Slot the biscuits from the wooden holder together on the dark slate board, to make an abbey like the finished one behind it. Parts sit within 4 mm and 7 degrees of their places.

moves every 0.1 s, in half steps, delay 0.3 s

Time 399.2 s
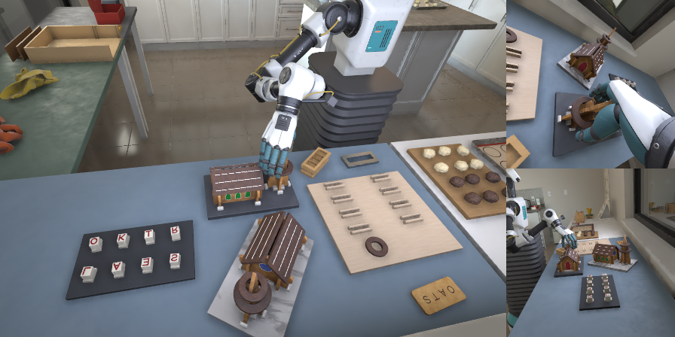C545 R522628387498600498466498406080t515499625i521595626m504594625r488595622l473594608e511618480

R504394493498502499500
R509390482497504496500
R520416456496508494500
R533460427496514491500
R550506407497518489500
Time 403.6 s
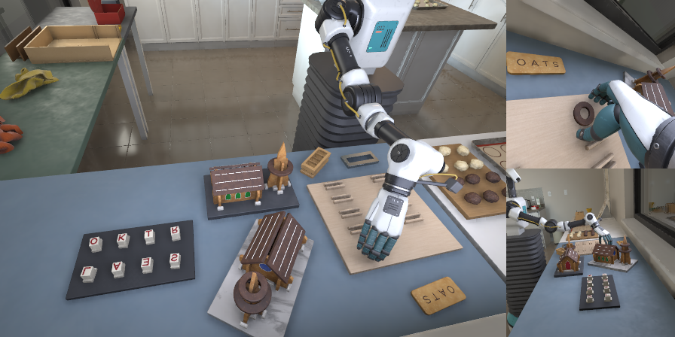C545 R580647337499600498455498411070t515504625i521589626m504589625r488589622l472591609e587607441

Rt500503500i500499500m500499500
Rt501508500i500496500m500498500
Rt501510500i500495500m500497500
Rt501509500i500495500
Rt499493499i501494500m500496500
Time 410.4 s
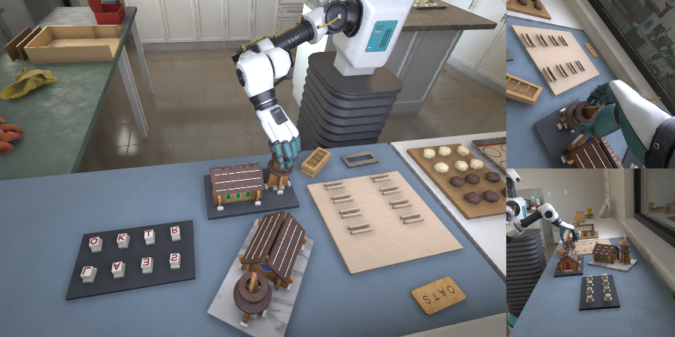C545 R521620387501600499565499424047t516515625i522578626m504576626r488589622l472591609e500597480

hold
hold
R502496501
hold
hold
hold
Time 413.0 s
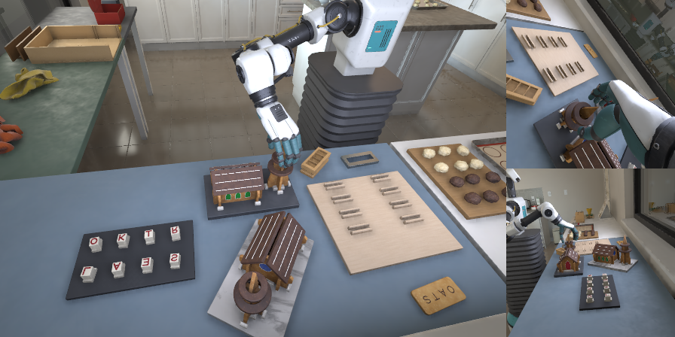C545 R521616387501600499565499424062t515508625i521585625m503586625r488586622l472587609e500596478

R503432504
R503452504
R501470503
hold
hold
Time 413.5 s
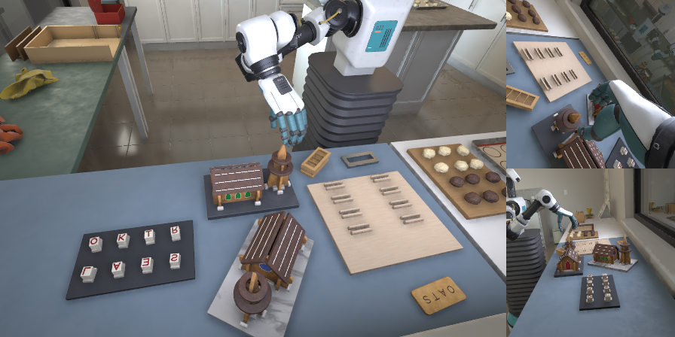C545 R521598387501600499565499424062t515508625i521585625m503586625r488586622l472587609e504594470

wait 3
R504496502
hold
R504496502
hold
hold
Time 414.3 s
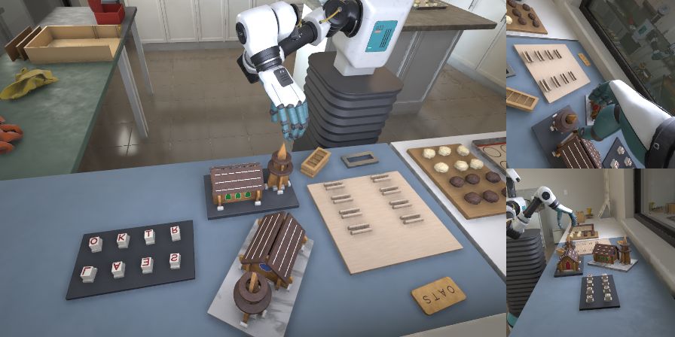C545 R521596387501600499565499424062t515508625i521585625m503586625r488586622l472587609e505594468

hold
hold
hold
hold
hold
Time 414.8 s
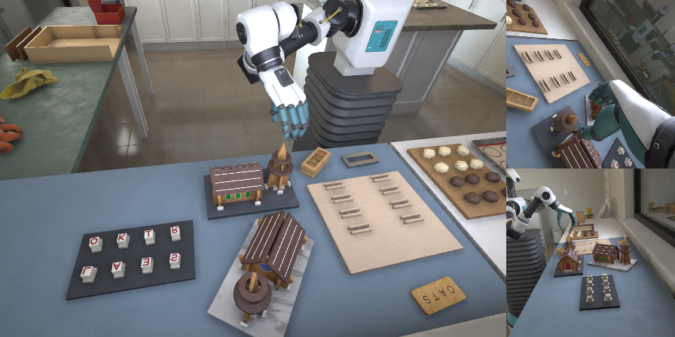C545 R521596386501600499565499424062t515508625i521585625m503586625r488586622l472587609e505594468

hold
hold
hold
hold
hold
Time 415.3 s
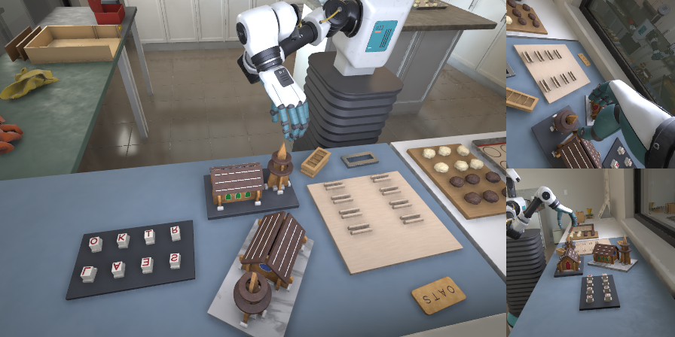C545 R521596386501600499565499424062t515508625i521585625m503586625r488586622l472587609e505594468

done
